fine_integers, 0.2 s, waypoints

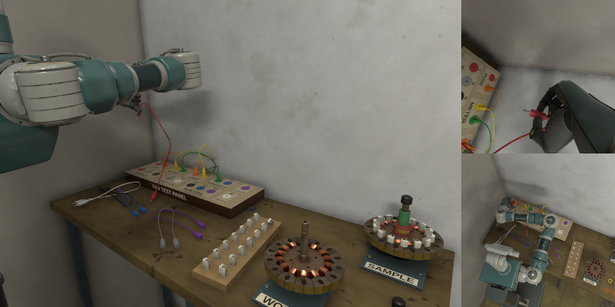R 546 129 294, 60 -45 -66, 60 80 -1, 1, tips 17 35 106, 18 57 108, 6 45 63, -10 43 56, -22 42 51. Base. Camera -244 -690 439, 84 47 -28, 48 -88 -3
54595,12872,29418,7306,22004,-3398,62,1711,3532,10562,1849,5710,10761,647,4477,6290,-1018,4275,5601,-2217,4171,5096,0,0,0

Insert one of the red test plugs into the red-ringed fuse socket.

57834,14648,25916,7225,21455,-3476,0,1832,4519,10058,2041,4768,10227,647,4480,6282,-1027,4293,5568,-2180,4173,5100,-82,25,-6
